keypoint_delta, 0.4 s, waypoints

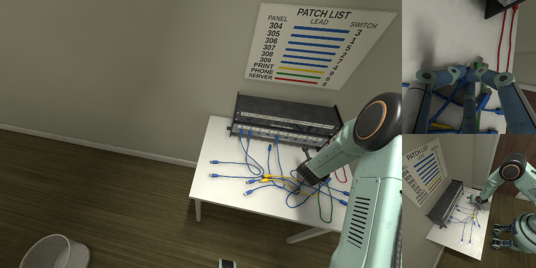R 524 728 374, 57 70 42, 79 -35 -50, 4, tips 0 -13 145, 2 1 141, -12 8 145. Base. Camera 758, 0 79 62, 100 0 0

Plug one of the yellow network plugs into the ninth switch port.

R499508498511497491503500494t500509495i500501500m510486492 B500500500
